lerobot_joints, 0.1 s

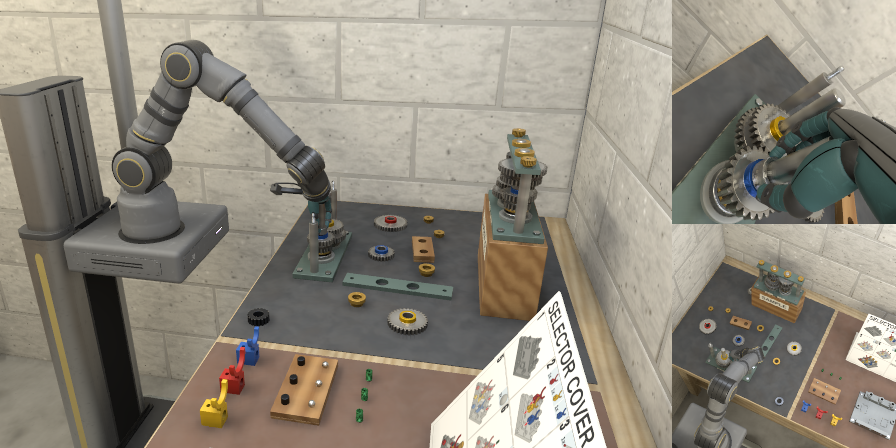R joints 0 24 -2 111 51 53 -121, 444 98 920, 3 1 -100, 10 99 1, 22, tips 13 21 104, 20 56 105, 4 56 105. Torso joints 555. Base. Camera 730 -1092 1478, -19 89 -41, 98 20 0
{"j1.pos": -0.2, "j2.pos": 23.7, "j3.pos": -2.0, "j4.pos": 111.1, "j5.pos": 50.7, "j6.pos": 53.1, "j7.pos": -120.8, "grip.pos": 28, "thumb_x.pos": 12.6, "thumb_y.pos": 21.1, "thumb_z.pos": 104.1, "index_x.pos": 20.2, "index_y.pos": 56.4, "index_z.pos": 104.9, "middle_x.pos": 4.4, "middle_y.pos": 55.8, "middle_z.pos": 104.8, "t1.pos": 555.2, "forward.pos": 0.0, "left.pos": 0.0, "turn_left.pos": 0.0}

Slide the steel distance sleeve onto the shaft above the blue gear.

{"j1.pos": -0.1, "j2.pos": 23.8, "j3.pos": -2.0, "j4.pos": 111.2, "j5.pos": 50.7, "j6.pos": 53.0, "j7.pos": -120.9, "grip.pos": 9, "thumb_x.pos": 13.9, "thumb_y.pos": 45.2, "thumb_z.pos": 96.1, "index_x.pos": 18.5, "index_y.pos": 45.0, "index_z.pos": 101.6, "middle_x.pos": 4.4, "middle_y.pos": 41.9, "middle_z.pos": 98.8, "t1.pos": 555.2, "forward.pos": 0.0, "left.pos": 0.0, "turn_left.pos": 0.0}
